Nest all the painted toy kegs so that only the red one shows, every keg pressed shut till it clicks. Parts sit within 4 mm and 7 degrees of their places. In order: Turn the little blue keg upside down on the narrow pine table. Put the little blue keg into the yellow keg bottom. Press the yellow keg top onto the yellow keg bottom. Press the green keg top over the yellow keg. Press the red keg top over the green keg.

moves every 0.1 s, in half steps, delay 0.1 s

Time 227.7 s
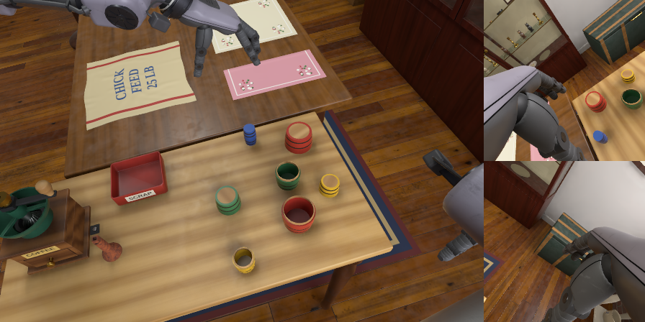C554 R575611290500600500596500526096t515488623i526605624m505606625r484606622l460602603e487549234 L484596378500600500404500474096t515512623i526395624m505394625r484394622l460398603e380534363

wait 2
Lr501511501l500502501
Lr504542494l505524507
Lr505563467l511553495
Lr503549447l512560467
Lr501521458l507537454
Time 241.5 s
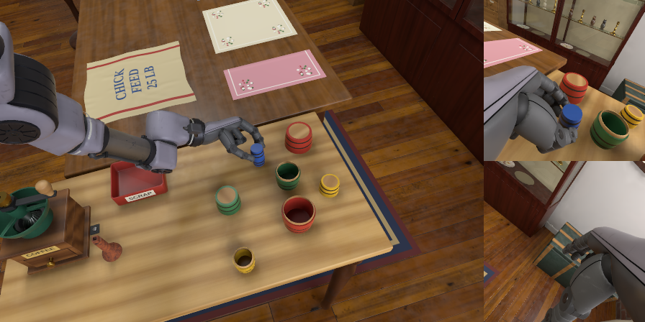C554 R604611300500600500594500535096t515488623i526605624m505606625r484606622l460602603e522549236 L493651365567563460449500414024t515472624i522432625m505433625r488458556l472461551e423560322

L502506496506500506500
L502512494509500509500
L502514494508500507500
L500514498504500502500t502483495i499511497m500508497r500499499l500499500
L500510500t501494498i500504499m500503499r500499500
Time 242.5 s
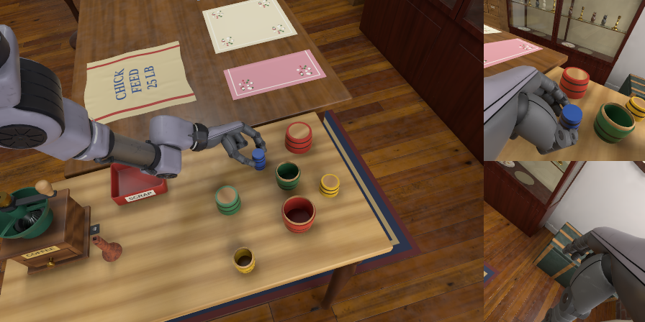C554 R604611300500600500594500535096t515488623i526605624m505606625r484606622l460602603e522549236 L494655364564568464449502414028t514474624i523430625m505432625r488458557l472461551e425561321

Lt500508500i501494500m500493500r500501502l500501502
Lt500510500i501492500m500491500r500501505l500501505
Lr500501505l500502505
Li500498500r500501506l500501505
Ll500500504
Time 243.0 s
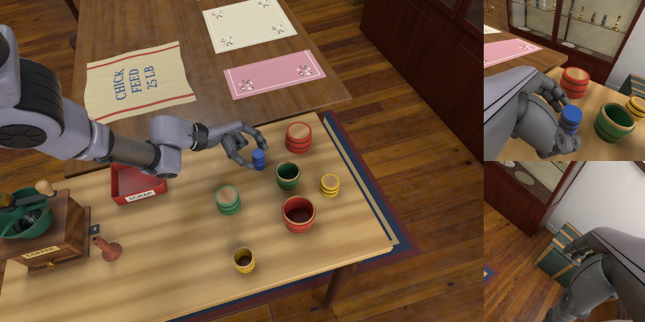C554 R604611300500600500594500535096t515488623i526605624m505606625r484606622l460602603e522549236 L494655364564568464449502414046t515483624i523422625m505423625r489459561l473462555e425561321

L498498502r500500503
L494494504
L487478509r500500501
L481458511t500499500i500501500m500501500
L477432512t500497500
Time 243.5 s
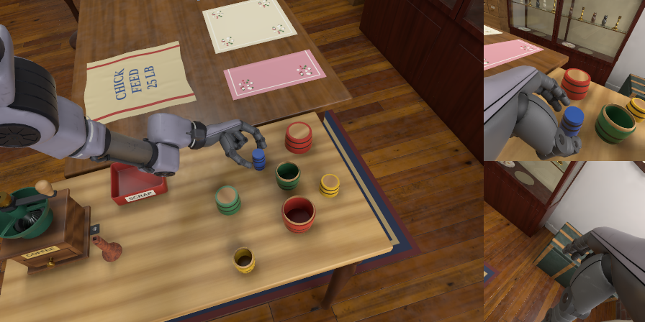C554 R604611300500600500594500535096t515488623i526605624m505606625r484606622l460602603e522549236 L493653365564568464449502414048t515485624i523422625m505422625r489460566l473462559e422560321

L479416510t501490499i500505499m500504499r500500499l500500499
L487438507t500500501i500501500m500500501r500500501l500500501
L498476502t500501500m500500501
Lr500500501l500500501
Lt500501500m500501500
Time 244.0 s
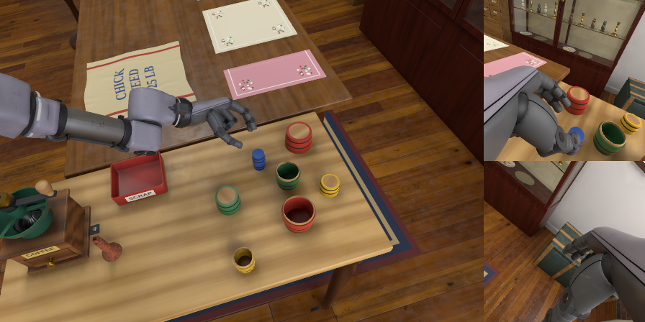C554 R604611300500600500594500535096t515488623i526605624m505606625r484606622l460602603e522549236 L488638368564568464449502414043t515481624i523424625m505423626r489460566l473462560e405552323

hold
L500500500502500500500
L504500504506502502500
L505502508512502507500
L509504515519502509500
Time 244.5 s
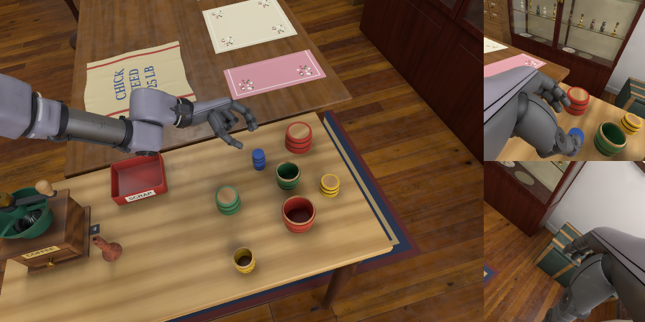C554 R604611300500600500594500535096t515488623i526605624m505606625r484606622l460602603e522549236 L489638368563570466448504415044t515482624i523424625m505424626r489460567l473462560e405552322

L513506515525506514500
L515506515529508518500
L515506517530510522500
L513508511530514526500
L512510507528518530500
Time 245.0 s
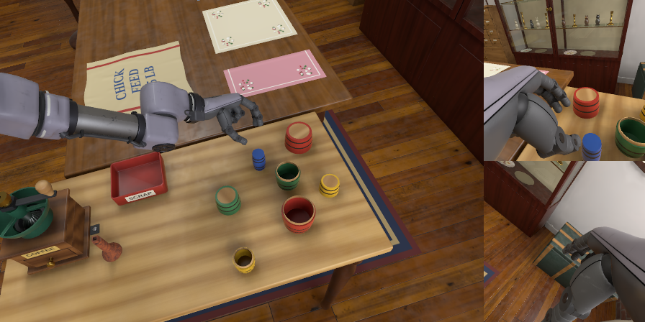C554 R604611300500600500594500535096t515488623i526605624m505606625r484606622l460602603e522549236 L492640373549585481441516421044t515482624i523424625m505424626r489460567l473462560e407553322

L512510499528522532500
L513508493524526532500
L513506485520532532500
L512502477514536529500
L510500473512536525500
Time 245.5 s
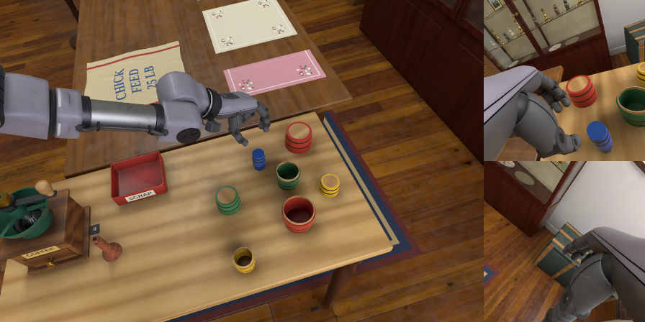C554 R604611300500600500594500535096t515488623i526605624m505606625r484606622l460602603e522549236 L494643372520598494420513441044t515482624i523424625m505424626r489460567l473462560e409555321

L510498473510536521500
L510498473509534519500
L508496477505530514500
L507496480503524510500
L505496488502516506500
